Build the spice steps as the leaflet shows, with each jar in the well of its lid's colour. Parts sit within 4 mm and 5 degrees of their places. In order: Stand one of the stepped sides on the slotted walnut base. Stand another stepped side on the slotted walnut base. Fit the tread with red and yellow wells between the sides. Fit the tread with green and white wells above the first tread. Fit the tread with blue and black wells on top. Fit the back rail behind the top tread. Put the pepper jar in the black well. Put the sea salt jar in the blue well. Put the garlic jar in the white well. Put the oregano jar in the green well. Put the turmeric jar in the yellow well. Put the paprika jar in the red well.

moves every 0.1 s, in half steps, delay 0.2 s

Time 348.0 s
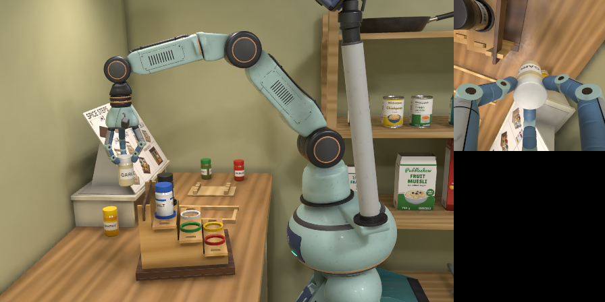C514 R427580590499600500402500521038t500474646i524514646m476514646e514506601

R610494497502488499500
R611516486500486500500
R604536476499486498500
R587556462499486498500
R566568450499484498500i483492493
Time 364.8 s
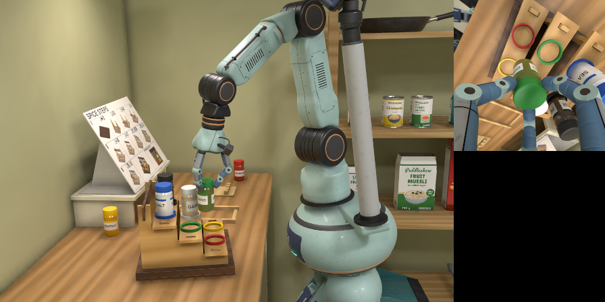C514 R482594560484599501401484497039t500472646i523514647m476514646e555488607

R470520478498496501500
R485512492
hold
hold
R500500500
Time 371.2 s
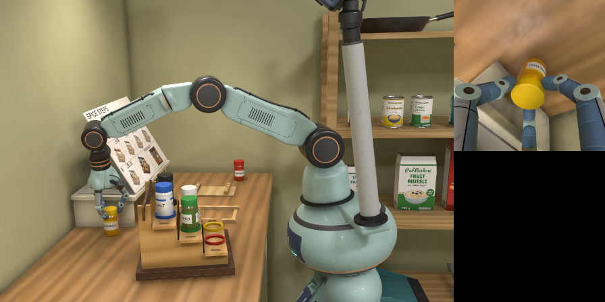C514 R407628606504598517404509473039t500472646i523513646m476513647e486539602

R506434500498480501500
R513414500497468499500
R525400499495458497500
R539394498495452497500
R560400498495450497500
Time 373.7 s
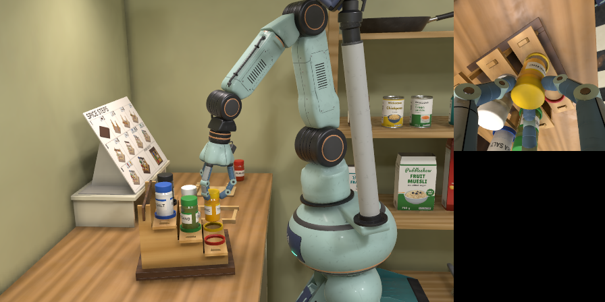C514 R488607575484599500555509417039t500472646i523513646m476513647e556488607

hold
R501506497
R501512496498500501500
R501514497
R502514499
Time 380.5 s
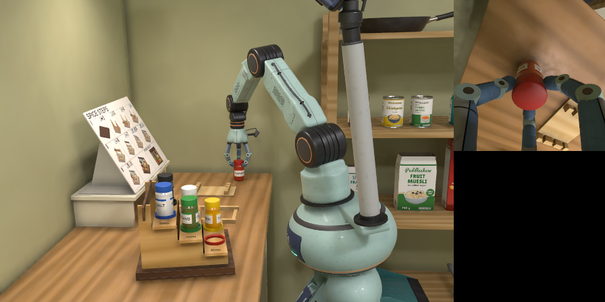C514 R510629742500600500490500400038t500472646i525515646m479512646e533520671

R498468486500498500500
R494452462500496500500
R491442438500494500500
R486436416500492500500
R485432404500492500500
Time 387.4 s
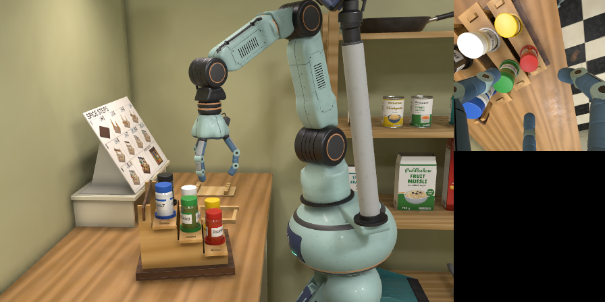C514 R489581552500600498556499417084t500450646i543525647m457525647e553489604

hold
hold
hold
hold
hold
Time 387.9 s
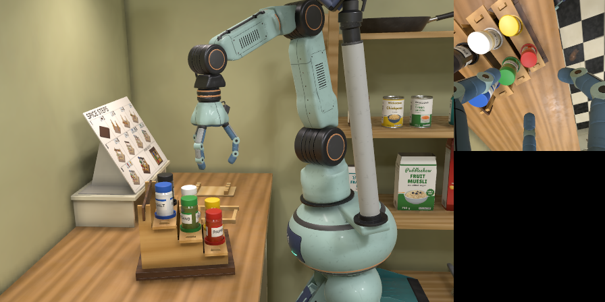C514 R489576552500600498556499417084t500450646i543525647m457525647e554489605

hold
hold
hold
hold
hold
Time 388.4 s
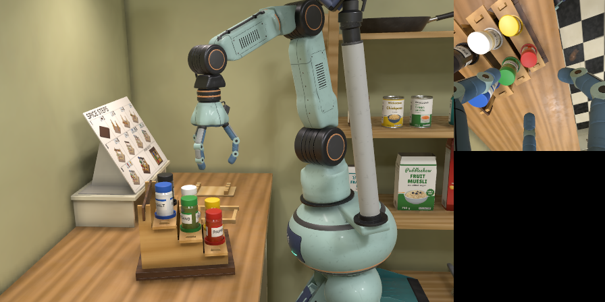C514 R489576552500600499556499417084t500450646i543525647m457525647e554489605

hold
hold
hold
hold
hold
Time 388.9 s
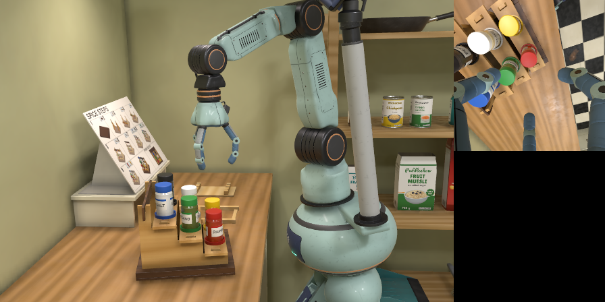C514 R489576552500600499556499417084t500450646i543525647m457525647e554489605

done
